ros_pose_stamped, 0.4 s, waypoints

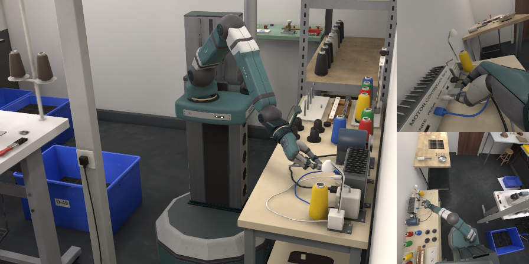R 511 552 856, 0 87 -49, 100 -5 -9, 5, tips 14 32 124, 16 58 125, 7 45 63. Base. Camera 1944 744 1612, -84 -35 -41, -36 93 -4
pose: {position: {x: 0.5111, y: 0.5519, z: 0.8564}, orientation: {x: -0.641, y: -0.579, z: -0.338, w: 0.372}}
gripper: {position: 0.0048}
thumb: {thumb_x: 0.0136, thumb_y: 0.0316, thumb_z: 0.1242}
index: {index_x: 0.0160, index_y: 0.0584, index_z: 0.1254}
middle: {middle_x: 0.0067, middle_y: 0.0445, middle_z: 0.0631}
base: {forward: 0.0000, left: 0.0000, turn_left: 0.000}

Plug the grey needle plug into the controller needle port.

pose: {position: {x: 0.5476, y: 0.5666, z: 0.8379}, orientation: {x: -0.647, y: -0.571, z: -0.345, w: 0.369}}
gripper: {position: 0.0000}
thumb: {thumb_x: 0.0158, thumb_y: 0.0500, thumb_z: 0.1191}
index: {index_x: 0.0190, index_y: 0.0410, index_z: 0.1193}
middle: {middle_x: 0.0066, middle_y: 0.0446, middle_z: 0.0631}
base: {forward: 0.0001, left: 0.0000, turn_left: 0.000}
